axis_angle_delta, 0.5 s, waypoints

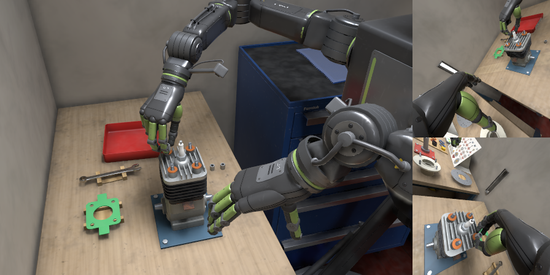R 492 -232 205, 5 5 -100, 77 63 7, 16, tips 15 32 124, 24 63 126, 6 62 125, -10 42 61, -21 39 57. L 453 111 276, 0 0 -100, -78 62 0, 96, tips 15 12 123, 21 -106 124, 4 -106 125, -13 -107 122, -28 -104 102. Base. Camera 667 438 706, -31 -76 -57, -93 38 0

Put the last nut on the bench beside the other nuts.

right position: 0.2 0.1 0.1; rotation: -0.03 0.11 -0.99 45.2; gripper: 1.6; thumb: 0.0 0.0 0.0; index: 0.0 0.0 0.0; middle: 0.0 -0.1 0.0; ring: 0.0 0.0 0.4; little: 0.1 0.0 0.2
left position: 0.0 0.0 0.0
base: 0.0 0.0 0.0
